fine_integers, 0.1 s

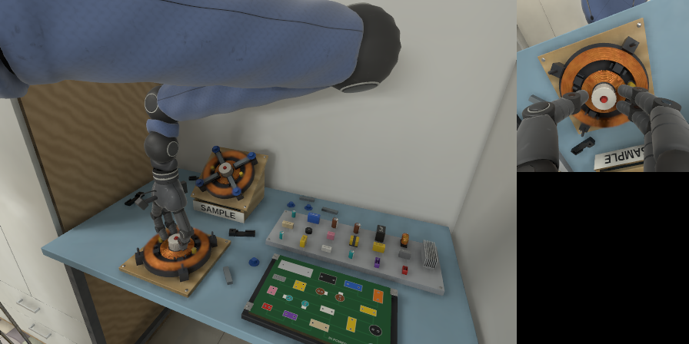R 510 -164 72, 1 -1 -100, 21 98 0, 49, tips 0 -36 177, 15 35 178, -15 36 178. Base. Camera 87 -697 583, 76 48 -44, 54 -84 1
51006,-16422,7227,3257,31144,-95,4883,0,-3620,17667,1517,3474,17792,-1517,3553,17765,0,0,0

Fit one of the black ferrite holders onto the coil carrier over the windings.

51088,-16426,8436,3186,31186,-132,4947,0,-3590,17657,1517,3415,17777,-1517,3512,17748,3,-1,1
